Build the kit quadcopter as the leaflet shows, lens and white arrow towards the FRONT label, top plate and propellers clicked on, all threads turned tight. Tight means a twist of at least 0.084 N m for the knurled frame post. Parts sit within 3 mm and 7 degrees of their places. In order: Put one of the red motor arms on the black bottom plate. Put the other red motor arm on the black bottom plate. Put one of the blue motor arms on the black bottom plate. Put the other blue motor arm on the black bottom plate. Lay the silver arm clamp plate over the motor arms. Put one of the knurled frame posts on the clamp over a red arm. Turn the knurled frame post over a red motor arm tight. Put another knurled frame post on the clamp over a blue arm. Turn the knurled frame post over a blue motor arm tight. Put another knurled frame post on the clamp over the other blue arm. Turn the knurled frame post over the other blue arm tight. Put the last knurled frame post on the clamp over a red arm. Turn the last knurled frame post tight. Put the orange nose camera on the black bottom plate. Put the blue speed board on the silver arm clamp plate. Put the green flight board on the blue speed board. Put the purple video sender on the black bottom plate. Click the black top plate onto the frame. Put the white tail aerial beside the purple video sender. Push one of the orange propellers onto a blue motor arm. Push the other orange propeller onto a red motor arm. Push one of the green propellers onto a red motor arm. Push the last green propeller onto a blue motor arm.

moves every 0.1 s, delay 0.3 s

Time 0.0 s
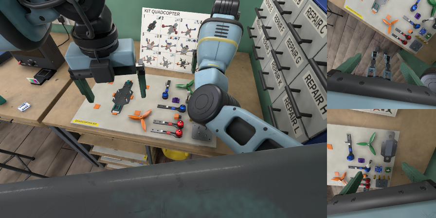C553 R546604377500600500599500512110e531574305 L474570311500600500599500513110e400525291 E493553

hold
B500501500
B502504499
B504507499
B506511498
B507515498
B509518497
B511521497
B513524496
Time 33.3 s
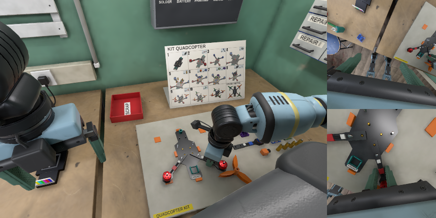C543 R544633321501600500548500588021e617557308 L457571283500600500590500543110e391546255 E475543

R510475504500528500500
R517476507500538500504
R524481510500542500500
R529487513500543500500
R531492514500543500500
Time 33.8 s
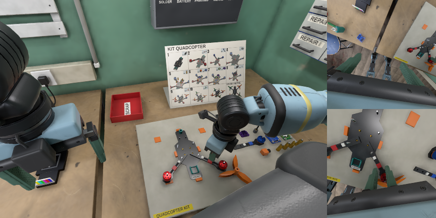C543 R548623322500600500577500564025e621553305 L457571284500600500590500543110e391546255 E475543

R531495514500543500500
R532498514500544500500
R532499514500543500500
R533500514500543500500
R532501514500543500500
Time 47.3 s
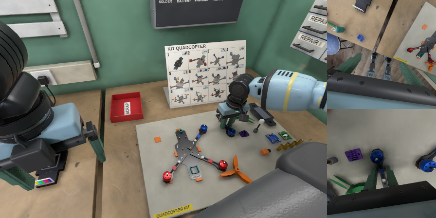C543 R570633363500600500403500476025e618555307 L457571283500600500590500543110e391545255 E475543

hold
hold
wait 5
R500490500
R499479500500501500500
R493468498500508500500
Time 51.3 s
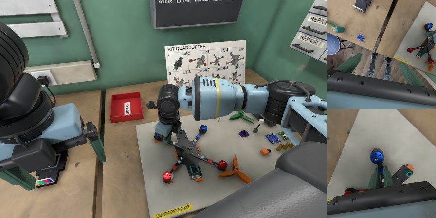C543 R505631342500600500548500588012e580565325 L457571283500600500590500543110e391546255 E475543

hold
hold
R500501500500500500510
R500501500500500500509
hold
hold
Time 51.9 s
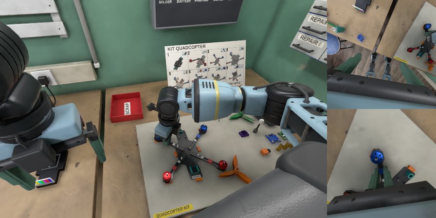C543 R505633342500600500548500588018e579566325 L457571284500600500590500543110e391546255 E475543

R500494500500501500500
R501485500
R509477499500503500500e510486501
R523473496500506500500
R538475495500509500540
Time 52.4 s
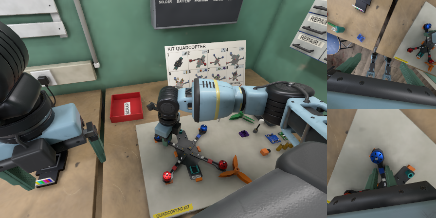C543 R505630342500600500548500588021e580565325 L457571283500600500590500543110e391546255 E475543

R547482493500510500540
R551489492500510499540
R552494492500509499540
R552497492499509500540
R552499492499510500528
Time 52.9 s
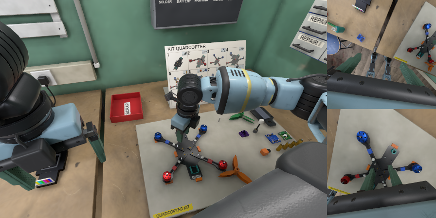C543 R525619339500600501561500579051e600558320 L457571283500600500590500543110e391546255 E475543

R552499492500510500500
R552499492500510500500
R553500492499509499500
R552501492499509499500
R552500492500510500500
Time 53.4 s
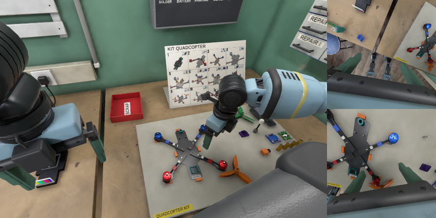C543 R553618334500600500575500567094e623553303 L457571283500600500590500543110e391546255 E475543

R552500492500510500500
R552500492500509500500
R553500492500509500500e518488460
R553500492500510500500e514489461
R552500492500510500500e512488462
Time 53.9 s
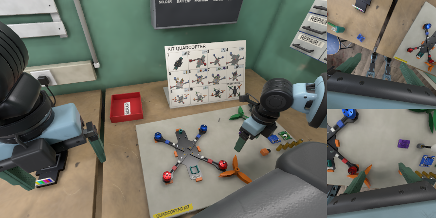C543 R581618330500600500585500553094e638544281 L457571283500600500590500543110e391546255 E475543

R553501491500510499500e508488466
R552501493500510499500e506490470
R551503492500509500500e504492473
R550504493500509500500e503493476
R543507493500508499500e502496483
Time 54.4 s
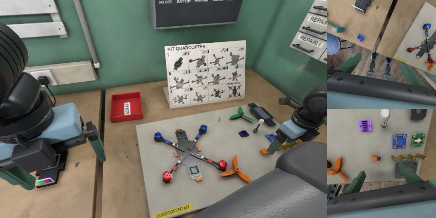C543 R610619325500600500593500536094e644538261 L457571283500600500590500543110e391546255 E475543

R529509495500506499500
R515507498
R505504499500501500500
R501500500
hold
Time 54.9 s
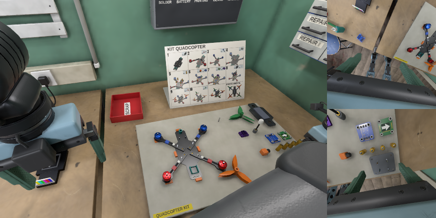C543 R628623323500600500597500525094e645537254 L457571284500600500590500543110e391546255 E475543

hold
R500508500
R500516500
R500518501
R500516501
R500514500
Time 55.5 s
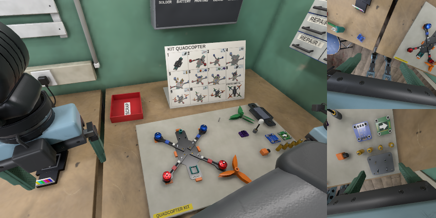C543 R629625322500600500597500524094e645537255 L457571284500600500590500543110e391546255 E475543

R500511500
hold
R500501500
hold
R500500500500500500460
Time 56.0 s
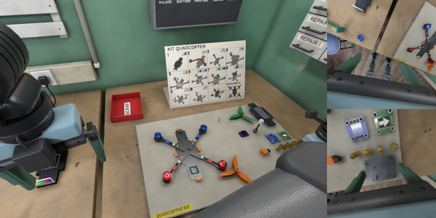C543 R629632323500600500597500524094e644538258 L457571284500600500590500543110e391546255 E475543

R500500500500500500460
R500500500500500500460
R500500500500500500490
R500500500500500500490
R500500500500500500490
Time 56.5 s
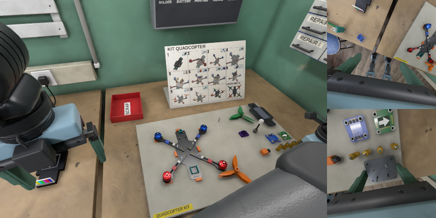C543 R629632323500600500597500524081e644538258 L457571284500600500590500543110e391546255 E475543

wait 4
R498490500
R495479500
R481472501
R466470503e500501499
R455476504500501500500e499505508
R448484505e498507518
R445492505
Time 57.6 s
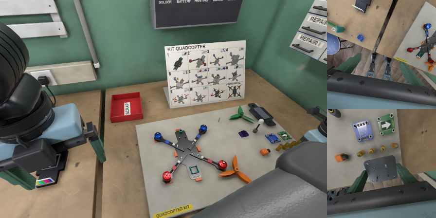C543 R623623323500600500597500524081e644537256 L457571284500600500590500543110e391546255 E475543

R445496505
R444498505
R444499505500501501500
R444500504
R445500504
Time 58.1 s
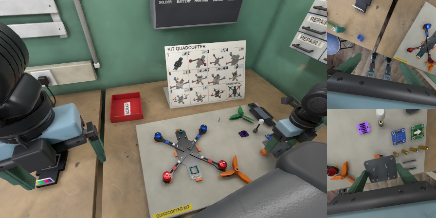C543 R595617325500600500597499523081e642541271 L457571284500600500590500543110e391546255 E475543

R445500504
R444500505500501500500
R444501505
R444502505e463514543
R445504505e458511541
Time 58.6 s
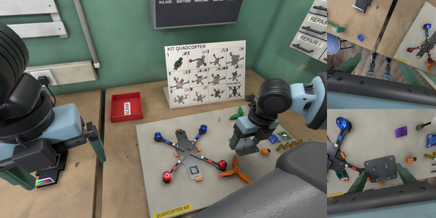C543 R565617328500600500598500522081e630550294 L457571284500600500590500543110e391546255 E475543

R446506505
R448513504500501501500
R453519503
R470521502
R486519501
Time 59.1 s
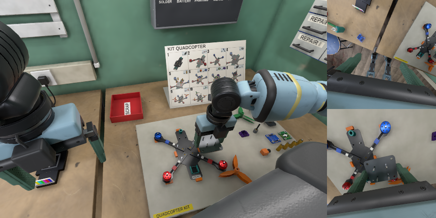C543 R536619331500600500598500521081e608557315 L457571283500600500590500543110e391546255 E475543

R497512500
R500504500500500500500
hold
hold
R500500500
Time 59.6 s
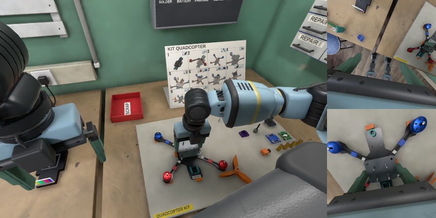C543 R524627331500600500598500520081e600562319 L457571283500600500590500543110e391546255 E475543

R500502500
R500504500
R500506500
R500506500
R500506499
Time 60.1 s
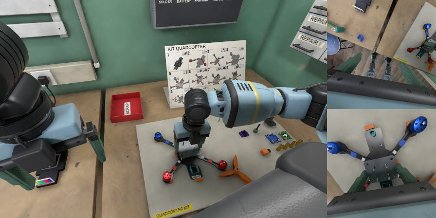C543 R524628331500600500598500520081e600563319 L457571283500600500590500543110e391546255 E475543

R500506500
R500505500
R500503500
hold
hold
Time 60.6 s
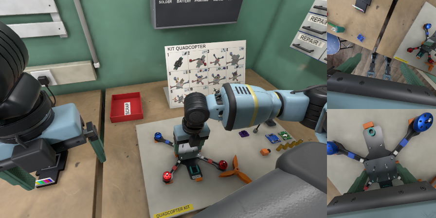C543 R524631331500600500598500520081e599564319 L457571283500600500590500543110e391546255 E475543

R500501500500500500510
R500501500500500500509
hold
hold
R500494500
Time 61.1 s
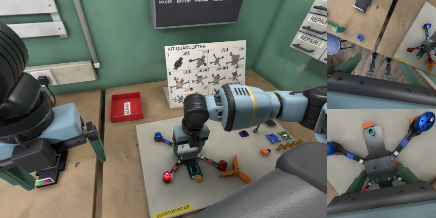C543 R524632331500600500598500520089e599564319 L457571283500600500590500543110e391546255 E475543

R500485500
R505475500500497500500
R514468500500491500500e514481496
R527471501500483500460
R541482502500476500460
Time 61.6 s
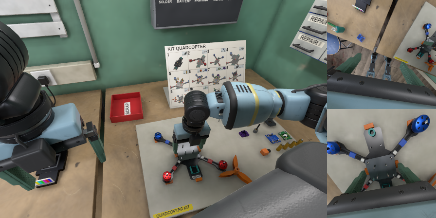C543 R525626331500600500598500522090e601562318 L457571283500600500590500543110e391546255 E475543

R551492501500472500460
R554496501499471500460
R554498501499470499469
R554500501500470499500
R554500501500470500500
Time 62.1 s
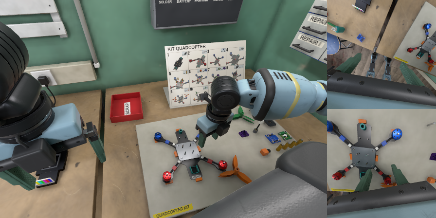C543 R547617332499600500579500561041e619554306 L457571284500600500590500543110e391546255 E475543

R554500502500470500500
R554500502500470500500
R554500501500470499500
R554500501500470499500
R553501501500470500500e514493467
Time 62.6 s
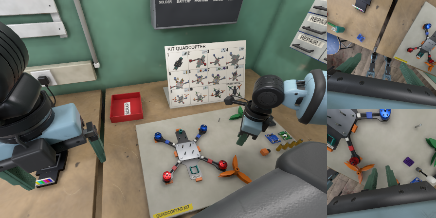C543 R576617333499600500535501594024e635547286 L457571284500600500590500543110e391546255 E475543

R553503502500470500500e511494470
R552505502500471500500e508493475
R544507500500475499500e505494482
R530508501501481499500
R516507500500489500500
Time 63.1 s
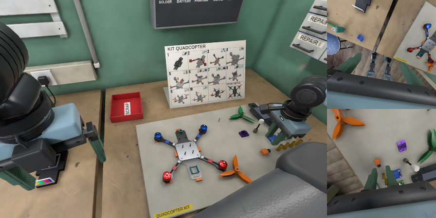C543 R605618333500600499481501598024e642541270 L457571283500600500590500543110e391546255 E475543

R506504500500496500500
hold
hold
hold
R500506500
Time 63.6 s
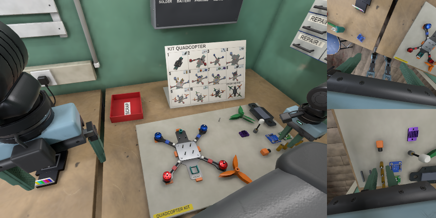C543 R613621333500600500463500593024e643540267 L457571283500600500590500543110e391546255 E475543

R500511501
R500513501
R500512500
R500510499500499500500
R500508500
R500505500500500500500
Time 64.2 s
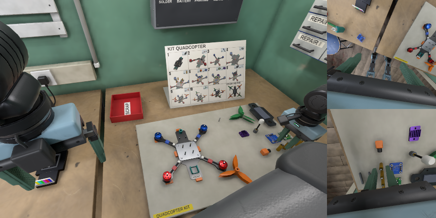C543 R613625333500600500464500593024e642541268 L457571283500600500590500543110e391546255 E475543

R500502500
hold
R500500500500500500476
hold
hold
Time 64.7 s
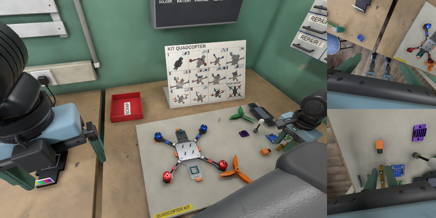C543 R613628333500600500463500593024e642541269 L457571283500600500590500543110e391546255 E475543

hold
hold
hold
R499490500500498500500
R496481500500493500500
R481477499500479500500
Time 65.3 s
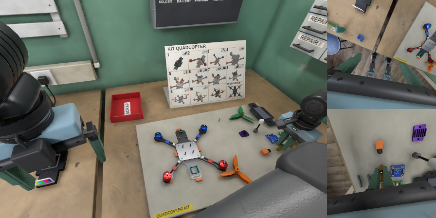C543 R613628333500600500463500593010e642541269 L457571283500600500590500543110e391546255 E475543

R464478497500465500500
R453484496500458500500
R449491495500456500500
R448496495500455500500
R448498495500456500500
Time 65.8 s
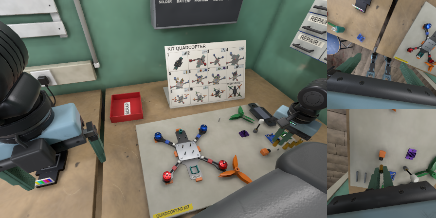C543 R600618332500600500426500567010e642541271 L457571283500600500590500543110e391546255 E475543

R447499495499456500500
R447499495499456500500
R447500495500456501500
R447501495500456501500e475512537
R447502496500456500500e468512540
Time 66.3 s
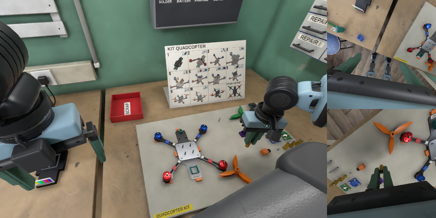C543 R572616329501600500401501490010e634547288 L457571283500600500590500543110e391546255 E475543

R447501496500456500500e465511539
R449505495500457500500e462511536
R453506496500459501500
R466509497500470501500 L500500500
R481511498500482500500
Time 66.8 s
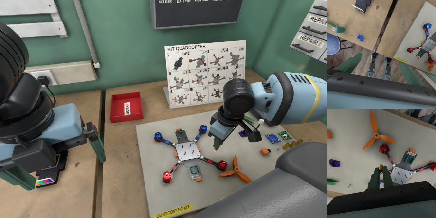C543 R544618327501600500440500420010e617554308 L457571283500600500590500543110e391546255 E475543

R493508499500492500500
hold
hold
R500500500500500500500
hold
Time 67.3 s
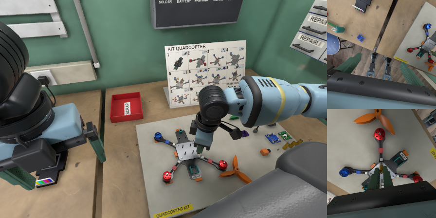C543 R533621326501600500468500405010e609557314 L457571284500600500590500543110e391546255 E475543

R501501500
R501503499
R501504499
R500505500
R500506500
R500506500
hold
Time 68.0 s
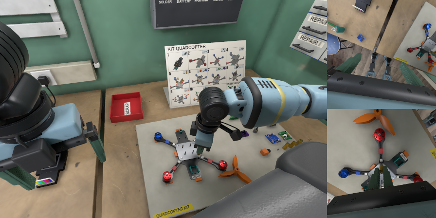C543 R534623326501600500468500405010e609558314 L457571284500600500590500543110e391546255 E475543

hold
R500501500500524500500
R500501500500548500500
R500501500500558500500
R500501500500559500500
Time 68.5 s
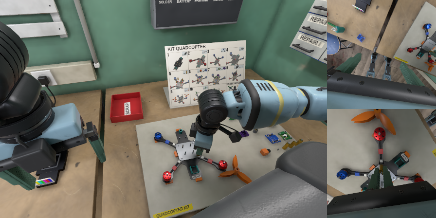C543 R534624326500600500465500406010e609559314 L457571284500600500590500543110e391546255 E475543

R500501500500560500500e501501499
R500501500500560500500
R500501500500559500500
R501501500500559500500
R501501500500559500500
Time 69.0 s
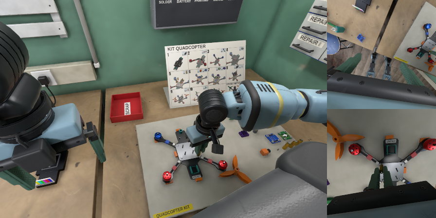C543 R534625326500600500401500486010e609561314 L456571284500600500590500543110e391546255 E475543

R500501500500559500500e500502500
R500501500500559500500
R501501500500559500500
R501501500500559500500
R501501500500559500500e500502499
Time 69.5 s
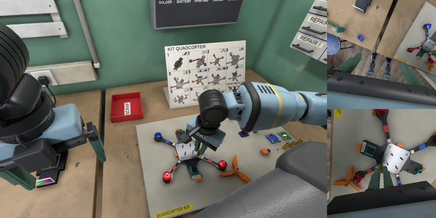C543 R534624326500600500442500582010e609562313 L457571284500600500590500543110e391546255 E475543

R501501500500559500500
R501501500500559500500
R500501500500559500500
R500501500500559500500e499503500
R501501500500559500500
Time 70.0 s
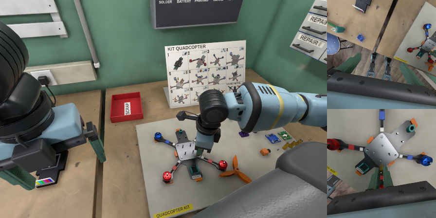C543 R534624326500600500546500589010e610564312 L457571284500600500590500543110e391546255 E475543

R501501500500559500500
R501501500500559500500
R500501500500559500500e500503499
R500501500500559500500
R500501500500558500500
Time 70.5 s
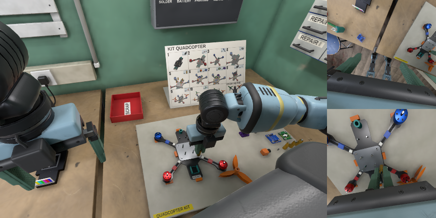C543 R534624326500600500600500499010e610566312 L457571283500600500590500543110e392546255 E475543

R500501500500559500500
R500501500500555500510e501502499
R500501500500535500508
hold
R500500500
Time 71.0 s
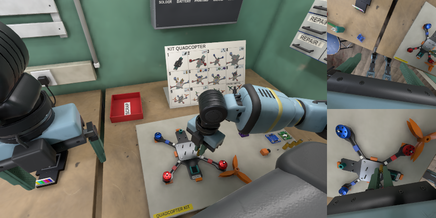C543 R534625326501600500546500411010e609569311 L457571284500600500590500543110e391546255 E475543

R500500500500496501500
R500500500500476500500
R500500500500454500500
R500500500500444500500
R500500500500442500500
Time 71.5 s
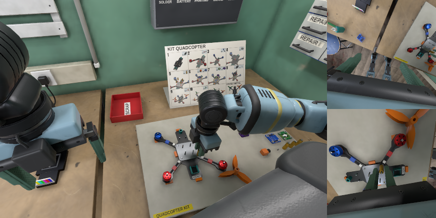C543 R534625326500600500533500405018e609568311 L457571284500600500590500543110e391546255 E475543

R500500500500442500500e500494502
R500500500500442500500
R500500500500442500500
R500500500500442500500
R500500500500442500500
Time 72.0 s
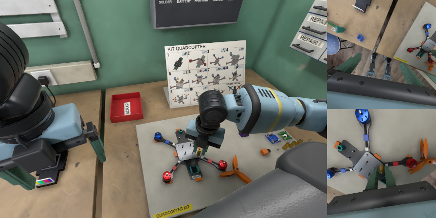C543 R534625326500600500598500480018e609566312 L457571284500600500590500543110e391546255 E475543

R500500500500442500500e500494502
R500500500500442500500
R500500500500441500500
R500500500500441500500
R500500500500442500500
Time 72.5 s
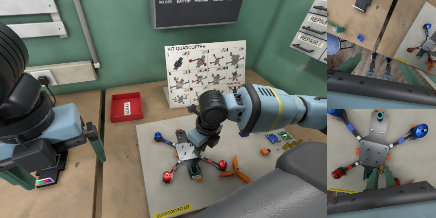C543 R534625326500600500564500577018e609564312 L457571284500600500590500543110e391546255 E475543

R500500500500442500500e499494502
R500500500501442500500
R500499500501442500500
R500500500500442500500
R500500500500442500500
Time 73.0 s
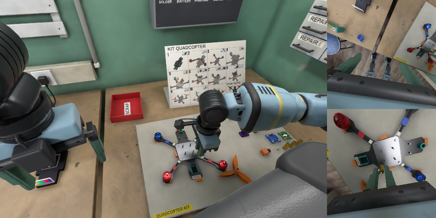C543 R534625326500600500462500592018e609562313 L457571284500600500590500543110e391546255 E475543

R500500500500442500500e499495502
R500500500500442500500
R500500500501442500500
R500500500501442500500
R500500500500442500500
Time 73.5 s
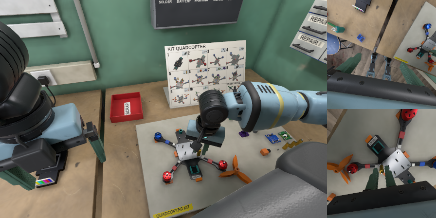C543 R534625326500600500400500510018e609560314 L457571283500600500590500543110e391546255 E475543

R500500500500442500500e499494501
R500500500500445500481
R500500500500466500500
R500500500500488500500
R500500500500498500500
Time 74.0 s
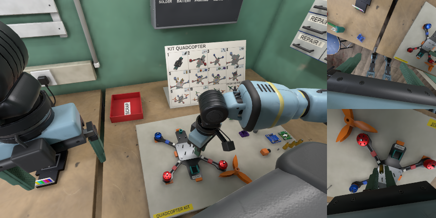C543 R534625326500600500444500417018e609559314 L457571284500600500590500543110e391546255 E475543

hold
hold
R500500500500524500500
R500500500500548500500
R500500500500558500500
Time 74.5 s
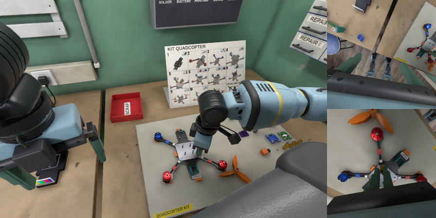C543 R534625326500600500462500408010e609559314 L457571284500600500590500543110e391546255 E475543

R500500500500558500500e500501500
R500500500500558500500
R500500500500558500500
R500500500500558500500
R500500500500558500500
